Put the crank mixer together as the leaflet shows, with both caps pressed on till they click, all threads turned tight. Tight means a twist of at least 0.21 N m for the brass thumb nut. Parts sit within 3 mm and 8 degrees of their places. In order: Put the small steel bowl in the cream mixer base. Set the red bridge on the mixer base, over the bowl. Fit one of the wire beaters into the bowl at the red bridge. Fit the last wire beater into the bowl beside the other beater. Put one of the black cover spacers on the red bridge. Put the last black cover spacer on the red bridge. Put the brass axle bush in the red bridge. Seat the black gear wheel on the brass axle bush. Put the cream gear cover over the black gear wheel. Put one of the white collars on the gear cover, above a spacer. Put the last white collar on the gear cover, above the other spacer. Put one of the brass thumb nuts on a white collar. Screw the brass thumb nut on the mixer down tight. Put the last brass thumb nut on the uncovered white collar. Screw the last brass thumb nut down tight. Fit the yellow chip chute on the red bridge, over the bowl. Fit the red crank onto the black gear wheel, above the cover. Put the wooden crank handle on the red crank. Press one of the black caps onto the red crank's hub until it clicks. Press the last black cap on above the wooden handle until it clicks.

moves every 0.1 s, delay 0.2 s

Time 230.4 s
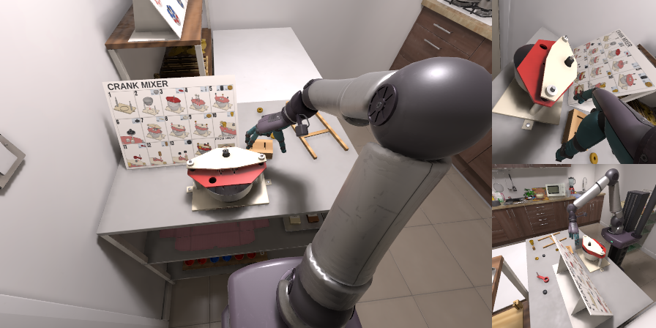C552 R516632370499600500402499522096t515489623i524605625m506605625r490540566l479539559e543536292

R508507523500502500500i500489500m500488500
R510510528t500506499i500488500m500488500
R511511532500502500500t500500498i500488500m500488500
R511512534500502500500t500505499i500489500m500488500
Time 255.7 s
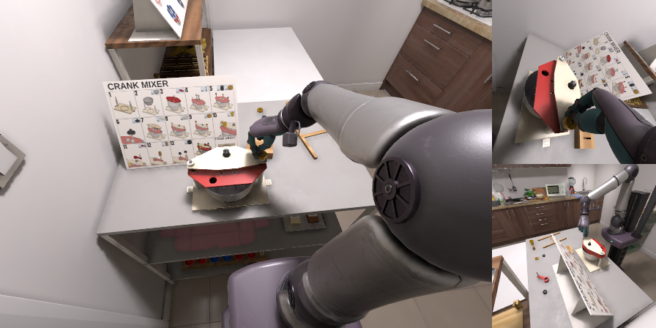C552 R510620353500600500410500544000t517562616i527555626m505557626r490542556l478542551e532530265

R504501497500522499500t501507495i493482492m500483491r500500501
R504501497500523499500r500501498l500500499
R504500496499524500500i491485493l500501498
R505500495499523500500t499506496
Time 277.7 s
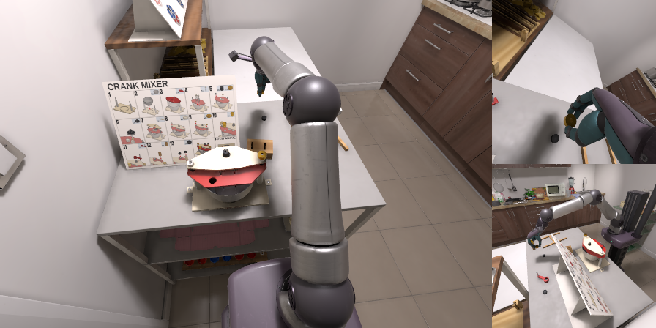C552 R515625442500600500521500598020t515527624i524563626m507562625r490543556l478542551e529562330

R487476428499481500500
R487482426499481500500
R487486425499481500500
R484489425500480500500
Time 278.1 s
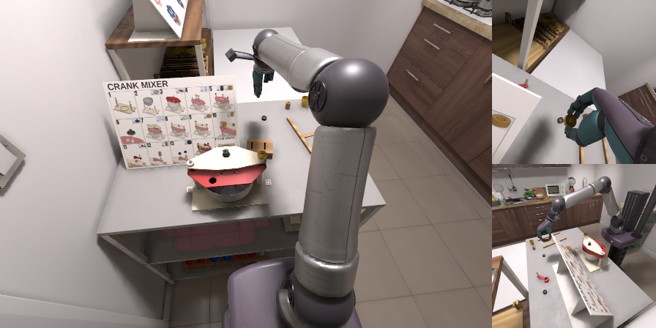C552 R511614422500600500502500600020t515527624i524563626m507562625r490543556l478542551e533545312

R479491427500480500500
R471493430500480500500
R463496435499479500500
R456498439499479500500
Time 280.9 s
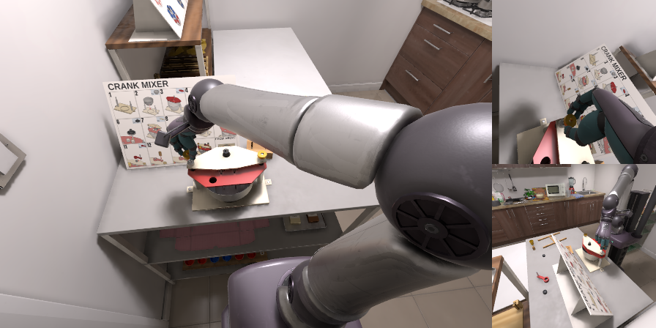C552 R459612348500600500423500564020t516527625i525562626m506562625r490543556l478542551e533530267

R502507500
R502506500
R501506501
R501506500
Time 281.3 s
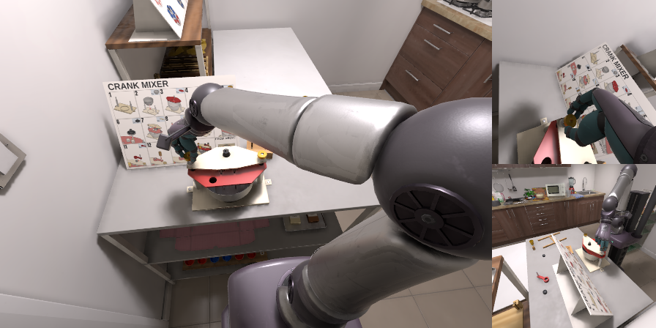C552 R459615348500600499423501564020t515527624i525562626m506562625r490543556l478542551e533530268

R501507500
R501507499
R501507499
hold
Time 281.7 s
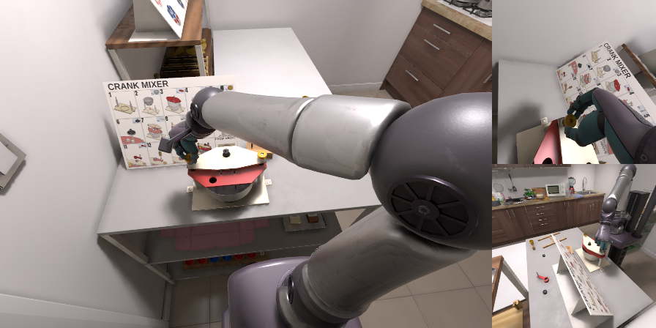C552 R459617348500600500423500564020t515527624i525562626m506562625r490543556l478542551e533530269

hold
hold
R502500499
hold
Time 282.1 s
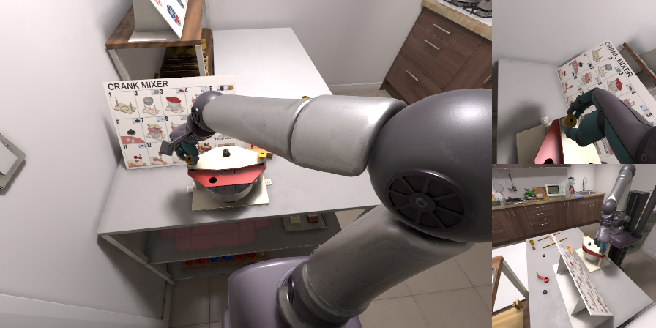C552 R459618348500600500423500564020t515528624i525562625m506562625r490543556l478542551e533530271

Rt501507498i498494498m501498499
Rt500502500i499498500m500499500
Rt500499500i500501500m500501500
Rt500497500i500503500m499503500
R501500499t500495500i500506500m500507500
Rt500490500i500512499m500513500r500498503l500499501
Rt500494500i499511499m501510500r500498506l501498505
Ri499506500m501505500r500499504l500498504
Ri499501500r500500503l501499506
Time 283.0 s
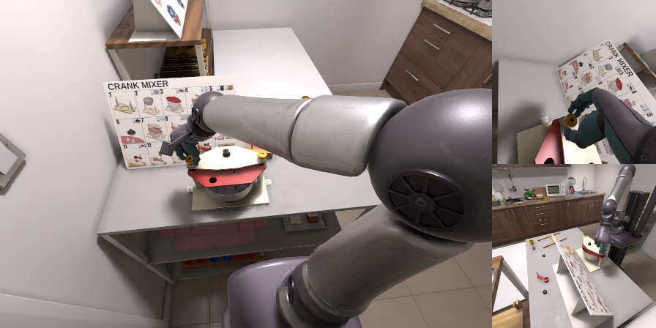C552 R459619348500600500423501564032t514522624i524569626m505569625r490542557l478542551e533530271

Rt501501500r500500502
R501499500i500499500l501499504
R498501501r500500502l500500502
R493502502r500500502e503501512
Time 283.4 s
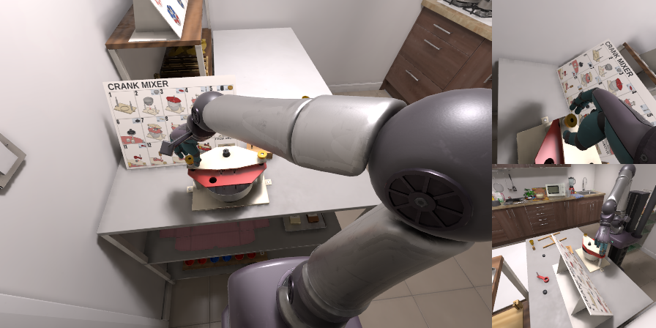C552 R459619348500600500423500564041t515519624i523575625m506574625r490541562l479539557e533530271

R486502498r500500502
R480501497r500500502
R477500500
R477500508
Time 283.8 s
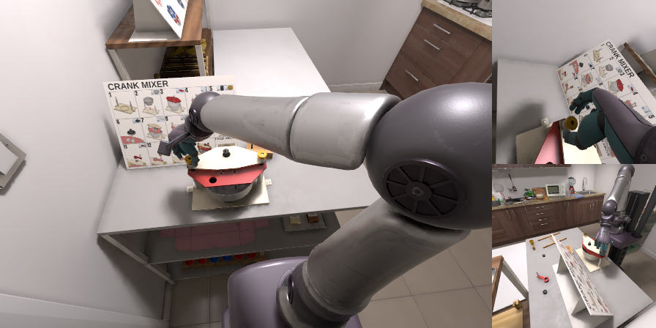C552 R457619349500600500423501564040t515519624i523575625m506574625r490541564l478539559e533531273

R485500518
R496500524t498505499
R509499523t497506499
R521499518t493506499
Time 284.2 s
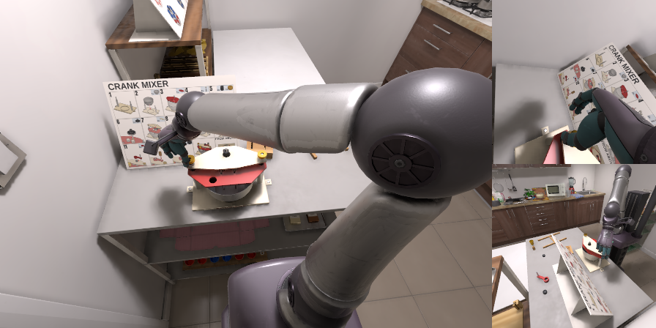C552 R450619350500600499423501564044t518515625i523575625m506574625r490541566l478539559e533532280

R528501507t490501500
R528502494t489495501
R520502481t491489502
R508502474t496487502
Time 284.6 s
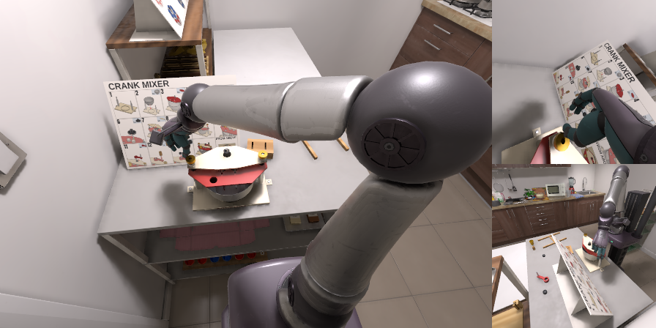C552 R453619356500600500424500565029t518530622i523575625m506574625r490541566l478539559e534532282

R494501475t500488501
R483500481t504492501
R477500494t506496501
R478500506t507501501
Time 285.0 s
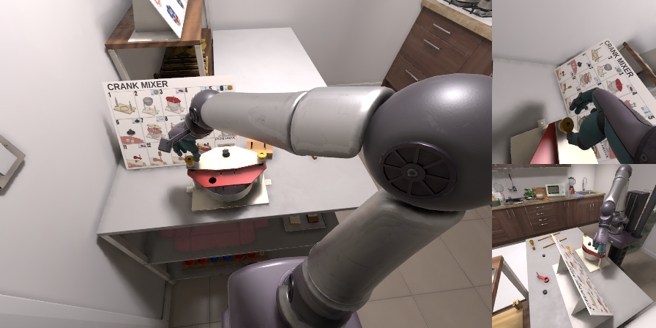C552 R456620350500600500423500564042t507518624i523575625m506574625r490541566l478539559e534531276

R486500518t506504500
R496500523t504508500
R509499523t501511499
R520499518t495512499
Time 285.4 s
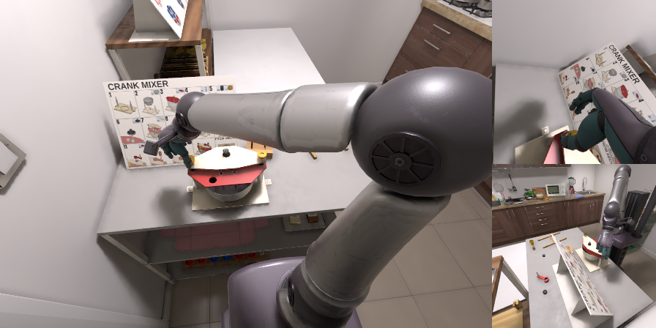C552 R450620350500600499423501564051t516509625i523575625m506574625r490541566l478539559e533532281

R527500508t490510499
R529501497501499500500t486503500
R522503484t485493501
R511504475t486484503
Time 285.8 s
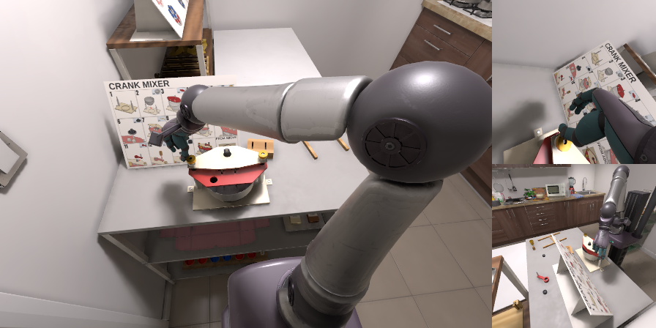C552 R453619355500600500424500565030t527529623i523575625m506574625r490541566l478539559e534532283

R496504473t492478503
R484503478t499477503
R477501491t507484502
R477500505
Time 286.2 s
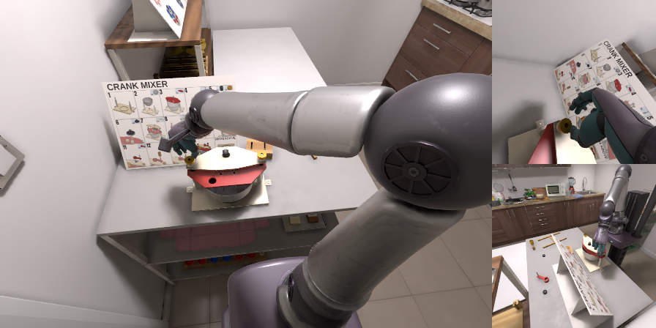C552 R456619350500600500423500564034t503526622i523575625m506574625r490541566l478539559e534531276

R485500517t510501501
R496500523t509508501
R508500523t506515501e506504518
R519500519t499519500
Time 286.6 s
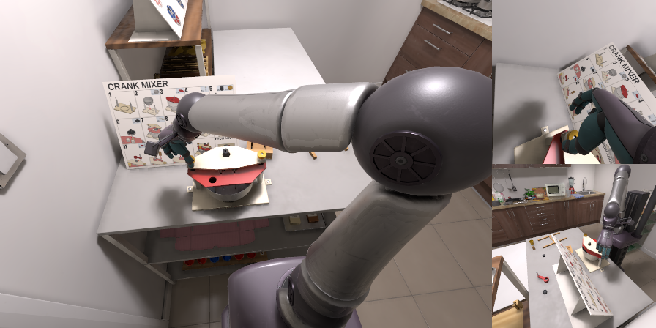C552 R450620350500600500423500564058t512502624i523575625m506574625r490541566l478539559e533532281

R525500509t493522500
R527500498t487519499
R521501489t484516499
R514501484t479510499
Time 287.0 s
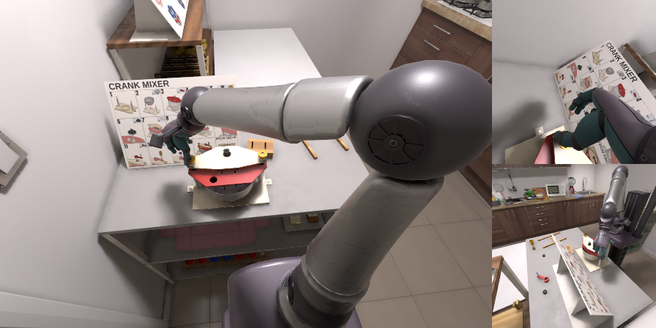C552 R453620354500600499424500565048t532512624i523575625m506574625r490541566l478539559e535532284

R509501488t476503500
Rt476500500
Rt481500499
Rt484503498
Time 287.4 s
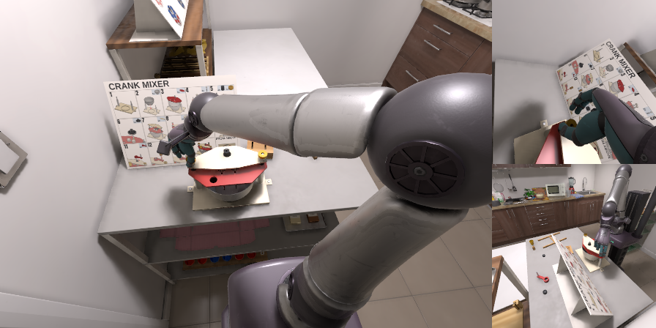C552 R457620349500600500424500565034t525526624i523575625m506574625r490541566l478539559e535531276

Rt491503498
Rt496503499
R499499498
R490498495t502501500
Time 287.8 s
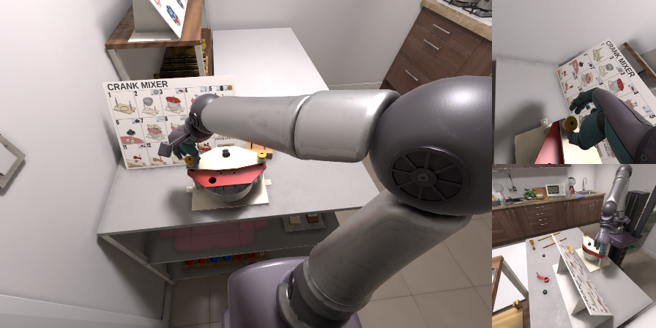C552 R457620349500600500423500564038t504522623i523575625m506574625r490541566l478539559e535531275

R482497494t504500500
R476497499t507501500
R476498507t511505501
R482498517t514511501
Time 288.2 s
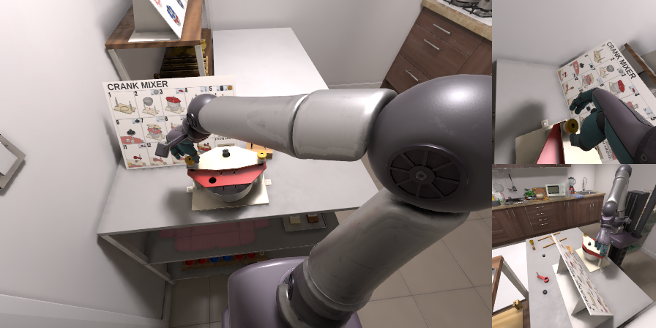C552 R455620348500600500423500564042t500518623i523575625m506574625r490541566l478539559e535531276

R492499525t513518500
R507499525t507520499
R520500519t501513498
R526500505t498505499
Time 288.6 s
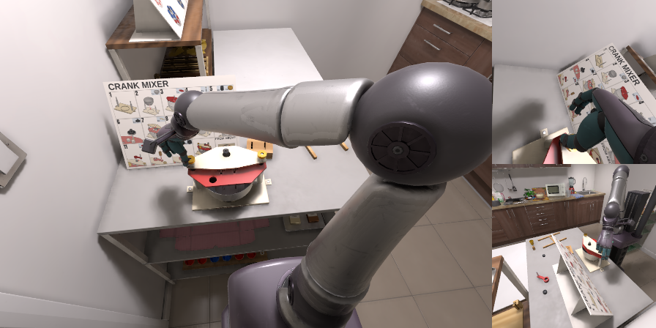C552 R449619352500600500423500564044t519516625i523575625m506574625r490541566l478539559e534532284

R525500492t496499500
R518501481t495493501
R508501475t495487503
R495502474t498480504
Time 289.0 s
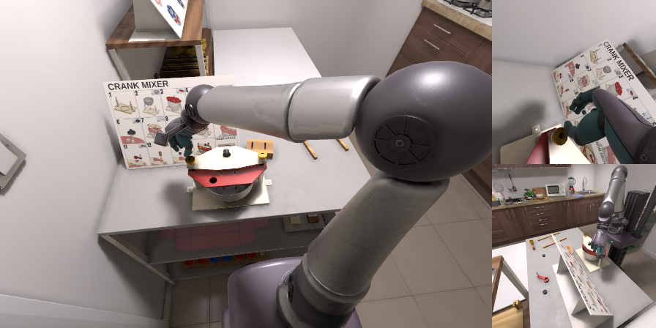C552 R455619355500600500423500564024t520536621i523575625m506574625r490541566l478539559e536532282

R485502477t502474506
R479502487t505468507
R478503497t512465507
R485504507t518465506
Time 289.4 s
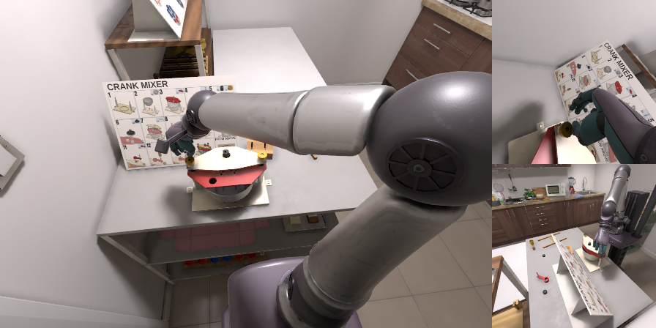C552 R455619350500600501423499564019t504541618i523575625m506574625r490541566l478539559e535531276

R495504513t523467504
R510504514t524470502
R522504511t519474499
R529504502t511477498
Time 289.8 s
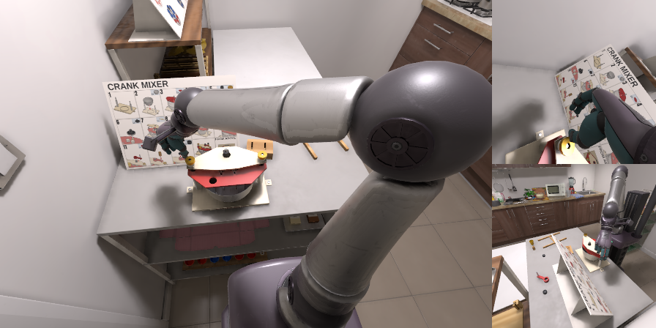C552 R449619353500600501423499563037t509523624i523575625m506574625r490541566l478539559e534533284

R529504490
R522505479t498472500
R516505474t488468502
R510505482t482473501
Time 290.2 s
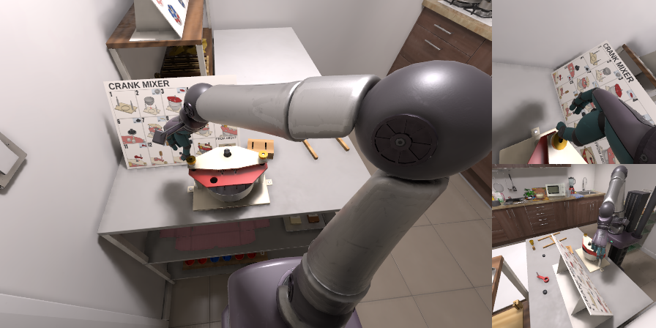C552 R454618355499600500424499564033t536526621i523575625m506574625r490541566l478539559e537532282

R501501489t486507501
Rt491520501
Rt494522501
Rt497514500
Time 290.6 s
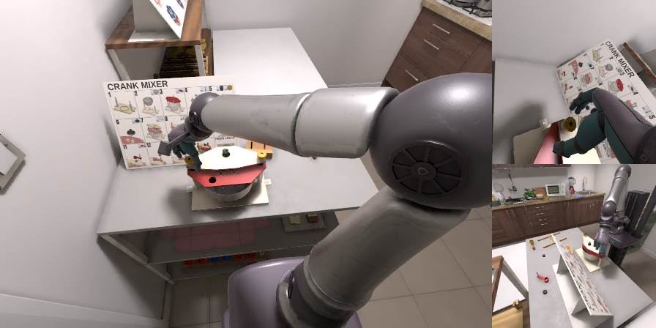C552 R457620350500600500423500564064t522496624i523575625m506574625r490541566l478539559e536531276

hold
Rt499503500
hold
R502498500
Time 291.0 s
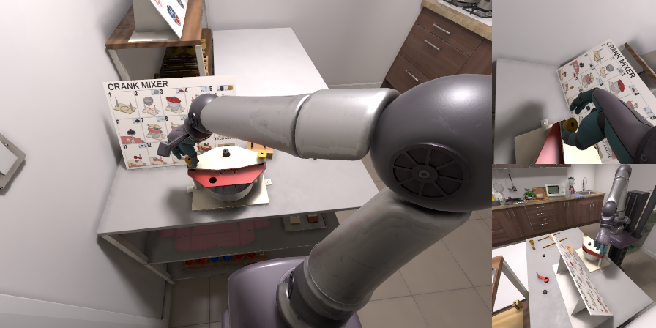C552 R456620349500600500423500564042t516518625i523575625m506574625r490541566l478539559e536531276

R502497501t499503500
R497497499
R488497495t499503499
R481498497
R477499504t500505499
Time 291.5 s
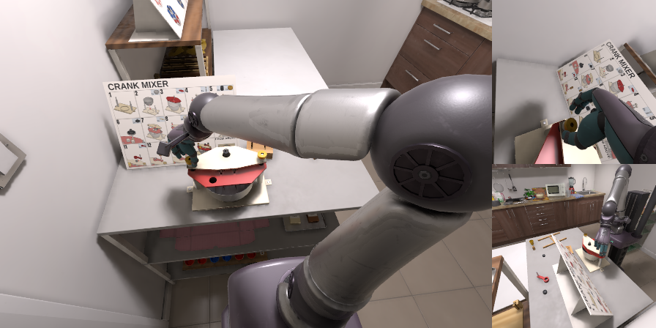C552 R456620349500600500423500564042t515517625i523575625m506574625r490541566l478539559e536531276

R482499514
R490500522t500509499
R502500524t497510499
R515500522t494508499e509504513
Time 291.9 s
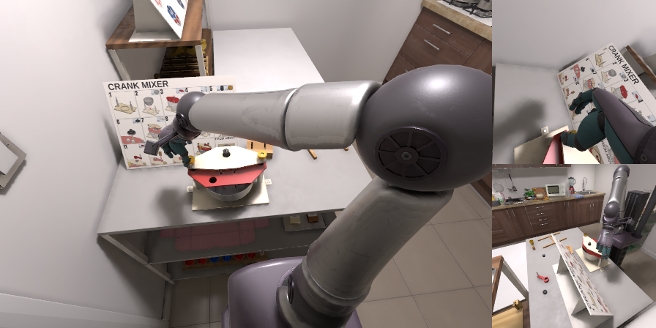C552 R450619350500600500423500564044t518515625i523575625m506574625r490541566l478539559e534532281

R524501512t492503499
R527501499t492498500
R522501486t494494501
R512501477500500500500t497490502
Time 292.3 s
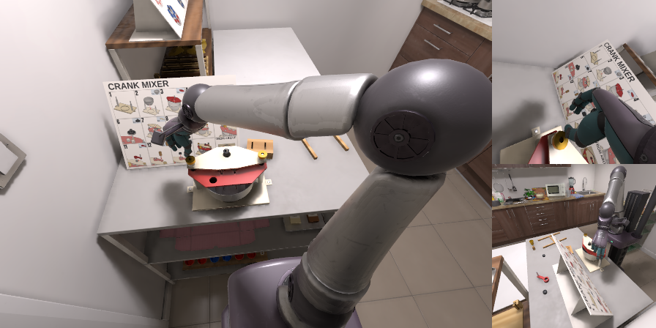C552 R453619356500600500423500564030t515529623i523575625m506574625r490541566l478539559e536533285

R500501475t500489502
R488501478t504489502
R480500487t507493501
R476500499t510498501
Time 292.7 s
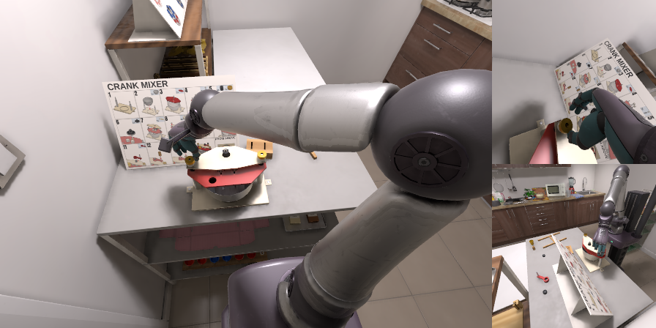C552 R456619351500600500423500564040t506520624i523575625m506574625r490541566l478539559e537532278

R480500511t510503500
R489500521t507508500
R501500524t503511499
R514500521t498512499
